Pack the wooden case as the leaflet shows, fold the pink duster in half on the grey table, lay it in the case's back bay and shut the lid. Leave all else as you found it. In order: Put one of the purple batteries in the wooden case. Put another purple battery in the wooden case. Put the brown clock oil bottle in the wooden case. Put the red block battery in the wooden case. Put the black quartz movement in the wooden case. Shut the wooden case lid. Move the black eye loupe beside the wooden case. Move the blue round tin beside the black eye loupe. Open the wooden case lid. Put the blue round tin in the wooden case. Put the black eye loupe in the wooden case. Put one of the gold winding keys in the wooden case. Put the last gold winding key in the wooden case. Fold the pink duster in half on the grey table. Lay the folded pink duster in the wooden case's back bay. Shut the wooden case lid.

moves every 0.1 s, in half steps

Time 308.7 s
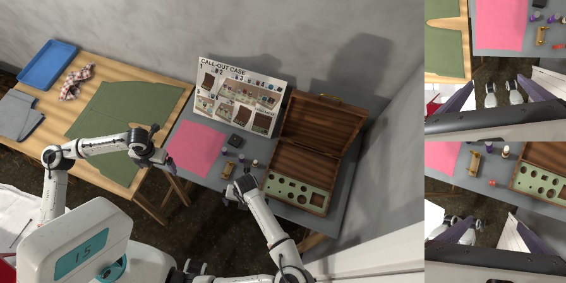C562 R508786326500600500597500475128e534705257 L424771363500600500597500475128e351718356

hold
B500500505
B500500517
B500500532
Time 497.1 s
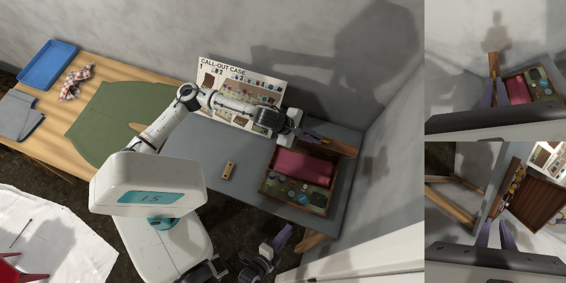C562 R553806309566530569494411545024e468785199 L578743375576565502463545418008e464716410

L461552413485498508500e509516495
L463560418485500508500e511520493
L466564422485500508500e513526491
L468570426485500510500e515532490
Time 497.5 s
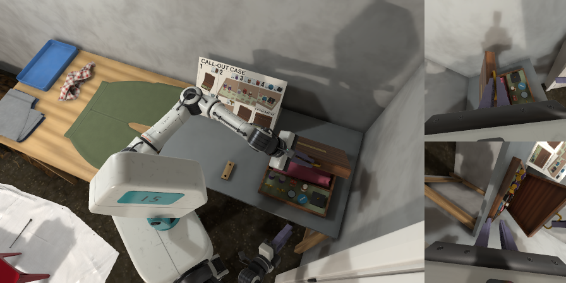C562 R553806309566530569494411545024e468786199 L570754357572569495462534414008e466720409

L469574430487500511500e513534491
L471580435487500511500e513540489
L474584439487500509500e511542489
Re502504500 L478588445487502511500
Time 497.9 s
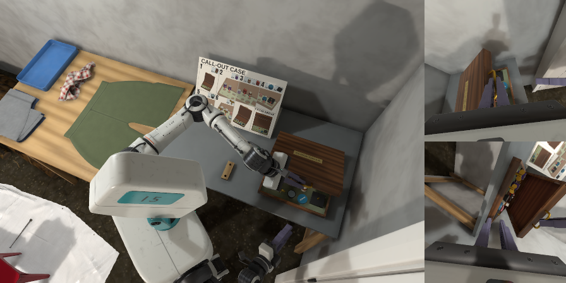C562 R553806309566530569494411545024e468786199 L563774341568573488461521410008e469729407

L479588452487502511500
L482594458487502509500
L484598462487502511500
L489590471489502509500
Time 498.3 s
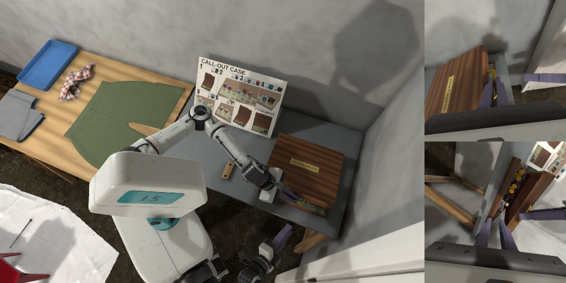C562 R553806309566530569494411545024e468786199 L559792333564575482461511409008e470741404

L492580479489502509500
L496562485491504507500
L497544492495504506500
L498534496496502504500
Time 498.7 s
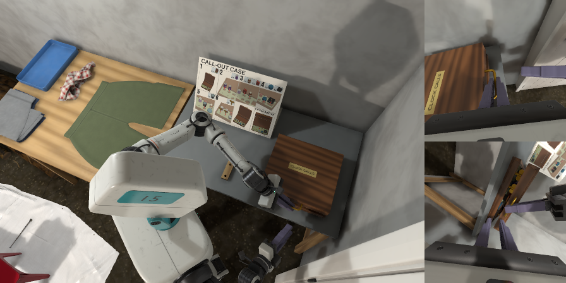C562 R553806309566530569494411545024e468786199 L558807329561576476460503408008e468750402

L498530496496502504500
L500524496
L500510498
hold
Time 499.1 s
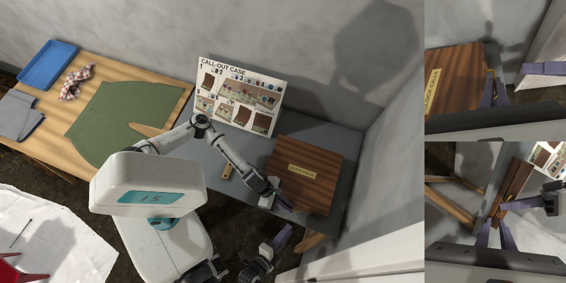C562 R553806309566530569494411545024e468786199 L558811329560576475460501408008e467753401

hold
L500500500500502502518
hold
hold
hold
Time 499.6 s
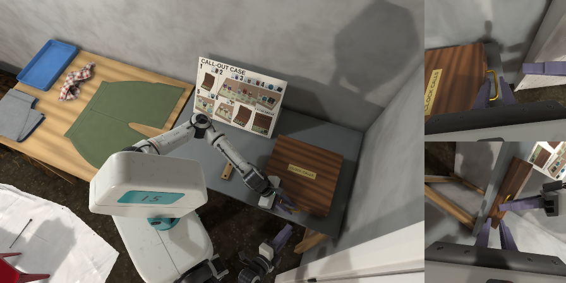C562 R553806309566530569494411545024e468786199 L558811329559576475460501408026e468753402

L500500498
hold
L492490503
L479474510e490480521
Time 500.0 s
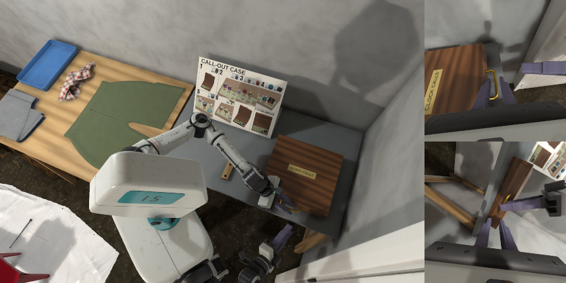C562 R553806309566530569494411545024e468786199 L556809329559577474460501409026e467752402

L468456513
L465444510
L465434506
L464424502
